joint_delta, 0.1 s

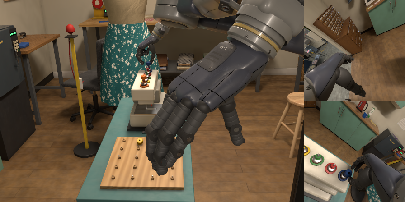R joints 83 79 -83 41 103 -58 -44, 449 -688 247, 0 1 -100, 100 -10 0, 26, tips 15 26 124, 23 68 125, 6 67 125, -10 41 66, -22 39 59. L joints -3 106 73 106 -73 -100 -83, 378 468 452, 0 0 -100, -96 -29 0, 96, tips 15 12 123, 21 -106 124, 4 -106 125, -13 -107 122, -28 -104 102. Torso joints 668. Base. Camera 437 805 661, 0 -92 -39, -100 2 -4

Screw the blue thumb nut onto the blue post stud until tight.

R522504470570492525554501t501500500i500500500m500500500r500500500l500500500 L502500502498501500500500 B500500500
